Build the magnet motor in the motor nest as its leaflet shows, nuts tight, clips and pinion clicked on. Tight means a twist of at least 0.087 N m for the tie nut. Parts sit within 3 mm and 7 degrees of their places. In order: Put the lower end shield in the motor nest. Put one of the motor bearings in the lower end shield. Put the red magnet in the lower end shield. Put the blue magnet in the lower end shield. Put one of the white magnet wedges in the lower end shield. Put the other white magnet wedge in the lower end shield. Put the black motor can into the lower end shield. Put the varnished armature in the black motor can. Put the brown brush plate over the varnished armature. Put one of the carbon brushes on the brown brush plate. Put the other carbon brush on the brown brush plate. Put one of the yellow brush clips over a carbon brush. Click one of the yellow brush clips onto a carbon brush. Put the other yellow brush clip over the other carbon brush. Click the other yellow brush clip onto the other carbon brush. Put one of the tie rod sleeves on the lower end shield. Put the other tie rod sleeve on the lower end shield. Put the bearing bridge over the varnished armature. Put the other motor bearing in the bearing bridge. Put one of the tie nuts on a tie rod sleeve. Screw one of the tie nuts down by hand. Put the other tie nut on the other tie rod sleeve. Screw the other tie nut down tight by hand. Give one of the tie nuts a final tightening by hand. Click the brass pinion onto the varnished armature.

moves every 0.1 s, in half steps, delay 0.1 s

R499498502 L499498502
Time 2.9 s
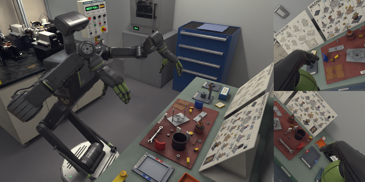C532 R477611422500600501593500464096t515488623i521606624m504606625r487607622l472604602e403598387 L551631511500600501407500536096t515512623i521394624m504394625r487393622l472396602e508624581

R499492502 L497492501
R497478501e502482501 L497478501e501482498
R497462503e500464500 L497462501e500466500
R498452504e502454501 L499452502e500454500
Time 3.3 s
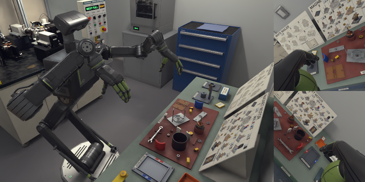C532 R477608422500600501593500464096t515488623i521606624m504606625r487607622l472604602e403597387 L551628511500600501407499536096t515512623i521394624m504394625r487393622l472396602e508623580

R499456502e502458501 L498456504e500458500
R499466502e500466500 L498466504e499466502
R497482501e499480497 L497482501e500482500
hold
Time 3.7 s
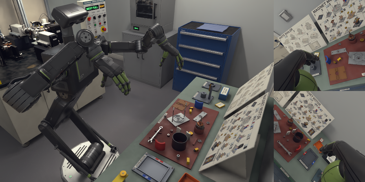C532 R478600422500600501593500464096t515488623i521606624m504606625r487607622l472604602e403588387 L551620511500600501407499536096t515512623i521394624m504394625r487393622l472396602e508613581

hold
hold
hold
R498496504
B505503504
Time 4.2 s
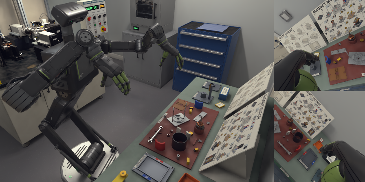C532 R477600422500600501593500464096t515488623i521606624m504606625r487607622l472604602e403587387 L551620511500600501407499536096t515512623i521394624m504394625r487393622l472396602e508613581

B515509510
B526516518
B536522524
B543527530
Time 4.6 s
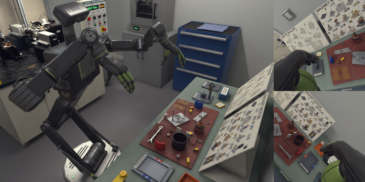C532 R485600425501600501594500467096t515488623i521606624m504606625r487607622l472604602e413587388 L556619516500600501406500533096t515512623i521394624m504394625r487393622l472396602e513613585

B548530533
B549531534
B548530533
B543528530
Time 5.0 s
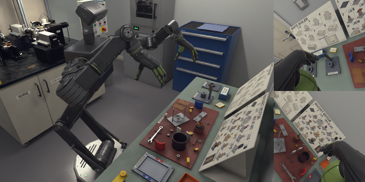C532 R519600439500600501597501476096t515488623i521606624m504606625r487607622l472604602e449587395 L581620536499600500403499524096t515512623i521394624m504394625r487393622l472396602e529613600

B536523525
B527517519
B517510512
hold
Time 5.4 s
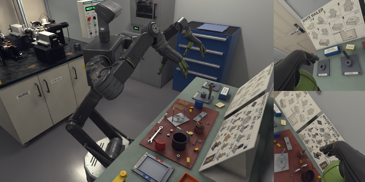C532 R543600453499600500599501483096t515488623i521606624m504606625r487607622l472604602e476587403 L597620554499600500401499516096t515512623i521394624m504394625r487393622l472396602e541613614

hold
hold
hold
hold
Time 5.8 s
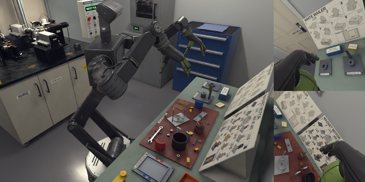C532 R544600453500600501599500484096t515488623i521606624m504606625r487607622l472604602e478587404 L597619555500600500401500516096t515512623i521394624m504394625r487393622l472396602e542613615

hold
hold
hold
hold
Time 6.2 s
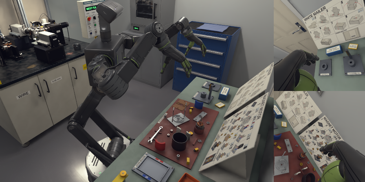C532 R545600454500600501599501484096t515488623i521606624m504606625r487607622l472604602e479587404 L598620556499600500401499515096t515512623i521394624m504394625r487393622l472396602e542613615

hold
hold
Ri499500500m500490500r500497501
Ri497500500m500466493r500476499l501488505
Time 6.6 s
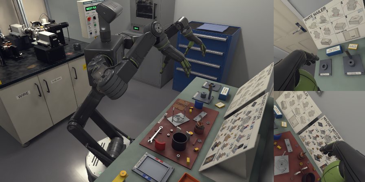C532 R545600453500600501599500484096t515488623i521606624m504606625r487607622l472604602e479587404 L598620555500600500401500515096t515512623i521394624m504394625r487393622l472396602e542613615

Ri495500500m501445471r501442481l505457504
Ri495500500m502451457r502440455l507438480
Rm502474462r503463450l505451456
Rm501493480l503479458
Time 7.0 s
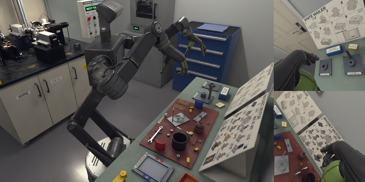C532 R545600453500600501599500484075t515488623i517605624m505551598r488550602l476560605e479587404 L598620555499600500401499515096t515512623i521394624m504394625r487393622l472396602e542613615

Rm500498493
Rm500500495l500501492
Rm500500496r500500498l500501497
Rr500500498l500500498
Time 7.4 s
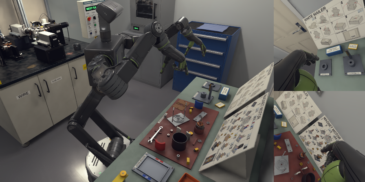C532 R545600453500600501599500484072t515488623i515605624m506543577r490540570l479539562e479587404 L598620555500600500401499515096t515512623i521394624m504394625r487393622l472396602e542613615

Rr500501497l500500499
Rr500500498
R498500506502500501500
R495504511506498502500r500500499
R495506517509496504500
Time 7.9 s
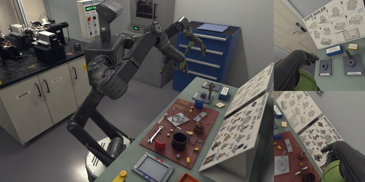C532 R545600454500600501599501484072t515488623i515605624m506544575r490540567l478539560e479587404 L598620555500600500401499515096t515512623i521394624m504394625r487393622l472396602e542613615

R493508521514496504500
R492510525517496505500
R488512530521496507500e493504497
R487512536527494509500e491504496
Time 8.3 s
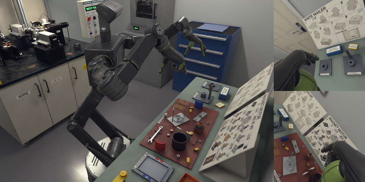C532 R544603458496599511599505487072t515488623i515605624m506544575r490540566l478539560e479589403 L598620555500600500401499515096t515512623i521394624m504394625r487393622l472396602e542613615

R485510541530494510500e493506497
R482510544534496512500e494508498
R480506548536496513500e493512495
R478500552541498515500e493514495
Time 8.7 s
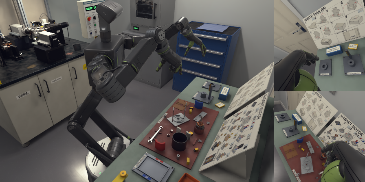C532 R540605467488594531599515493072t515488623i515605624m506544575r490540566l478539560e476590402 L598620555500600500401499515096t515512623i521394624m504394625r487393622l472396602e542613615

R476496553544500518500e490514494
R475488555550500521500e489510495
R476480553554502522500e487512495
R477472551556506526500e485514494
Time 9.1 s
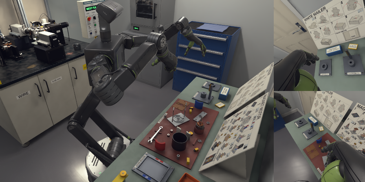C532 R535604480476577559596529502072t515488623i515605624m506544575r490540566l478539560e474593401 L598620555499600500401499515096t515512623i521394624m504394625r487393622l472396602e542613615

R480462548559510529500e487516495
R486454540562512533500e485518494
R493446532565514536500e483518493
R502438520568518539500e481514494
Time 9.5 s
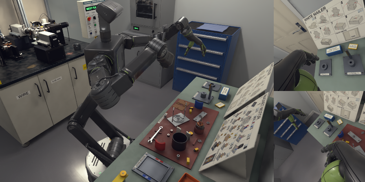C532 R531595491468538587588546512072t515488623i515605624m506544575r490540566l478539560e471596400 L598620556500600500401499515096t515512623i521394624m504394625r487393622l472396602e542613615

R512434507571520543500e479516493
R524434490571524547500e477520493
R536438476572528552500e478516495
R548442462573530554500e480514496
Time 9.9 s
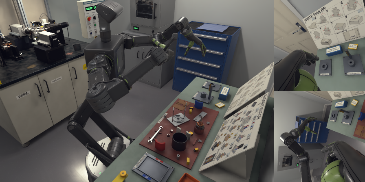C532 R534579492479480596573562529072t515488623i515605624m506544575r490540566l478539560e467599398 L598620555500600500401499516096t515512623i521394624m504394625r487393622l472396602e542613615

R558450450574530557500e484512498
R563458444572528556500e490510498
R563464442569524557500e494506498
R564470446567522558500e504496502
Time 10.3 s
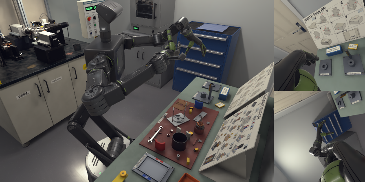C532 R548566481517432572554567551072t515488623i515605624m506544574r490540566l478539560e463602398 L598620555500600501401499515096t515512623i521394624m504394625r487393622l472396602e542613615

R562478455563518557500e514490504
R558490464560514558500e520492504
R556502469558514559500e522490505
R556520476557512565500
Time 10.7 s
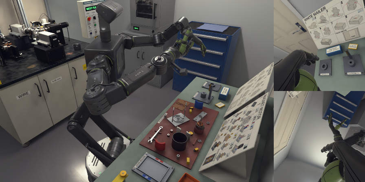C532 R564561469557424531534556575072t515488623i515605624m506544575r490540566l478539560e465600398 L598620555500600501401499515096t515512623i521394624m504394625r487393622l472396602e542613615

R556546485564510581500
R553570498572512593500
R541584511569514594500e544480514
R527582518562516585500e540474514
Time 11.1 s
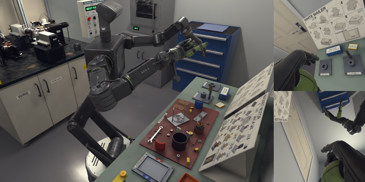C532 R578572464593463497515529594072t515488623i515605624m506544575r490540566l478539560e471598400 L598620555500600501401499515096t515512623i521394624m504394625r487393622l472396602e542613615

R513572521557520576500e539474516
R504570521555524571500e539480516
R495564522552528567500e536478517
R489560521549534564500e537478520
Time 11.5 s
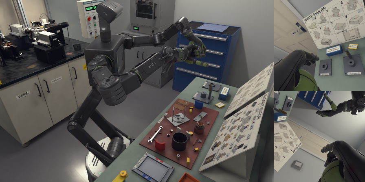C532 R583592467595527481521495598072t515488623i515605624m506544574r490540566l478539560e479593403 L598620555500600500401499515096t515512623i521394624m504394625r487393622l472396602e542613615

R483556519546538560500e534480518
R480550518544542555500e533480520
R476546516539546551500e531480519
R475542513535548547500e530480521
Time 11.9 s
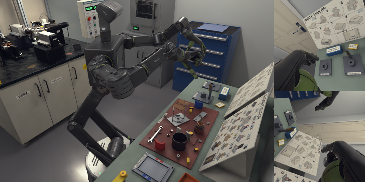C532 R579607471566572478552479583072t515488623i515605624m506544574r490540566l478539560e486588407 L598620556500600500401499515096t515512623i521394624m504394625r487393622l472396602e542613615

R476536512532550542500e526480520
R476532510528552536500e528482522
R480526507526554532500e528484522
R481522505523554529500e526484522
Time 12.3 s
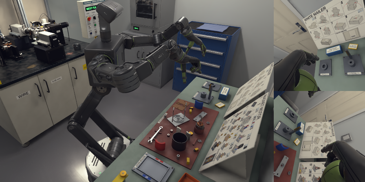C532 R573617474530593481583484553072t515488623i515605624m506544574r490540566l478539560e491584411 L598620556500600500401499515096t515512623i521394624m504394625r487393622l472396602e542613615

R481518503519556523500e524484521
R482516501516556518500e522486520
R483514499514554514500e521486522
R485510500512552514500
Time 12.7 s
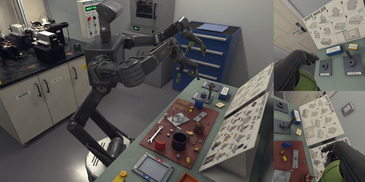C532 R569622474506599489599496514072t515488623i515605624m506544574r490540566l478539560e496581415 L598620556500600500401499515096t515512623i521394624m504394625r487393622l472396602e542613615

R486508498509552510500
R486506496508550506500
R489504495506546502500
R489502495504544502500e516486520
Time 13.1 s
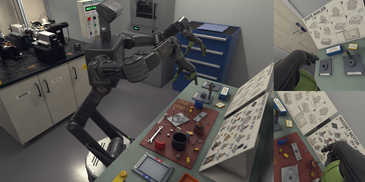C532 R565624474495600497597504476072t515488623i515605624m506544574r490540566l478539560e500579419 L598620556500600500401499515096t515512623i521394624m504394625r487393622l472396602e542613615

R489500495502542501500e513482521
R490498494501540498500
R490498494501538498500
R492498492499534497500
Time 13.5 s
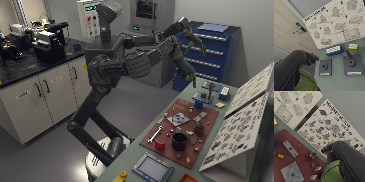C532 R563625473494600501584506447072t515488623i515605624m506544574r490540566l478539560e502576422 L598620556500600500401499515096t515512623i521394624m504394625r487393622l472396602e542613615

R492498492499530497500
R492496494500528496500
R492494494498524495500
R493494495498520495500
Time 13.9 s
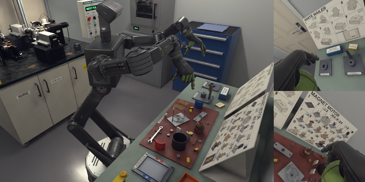C532 R562625472496600503569505428072t515488623i515605624m506544575r490540566l478539560e504575425 L598620556500600500401499515096t515512623i521394624m504394625r487393622l472396602e542613615

R495496496497518497500
R495496496499514497500
R495496496499510497500
R496498498499508497500
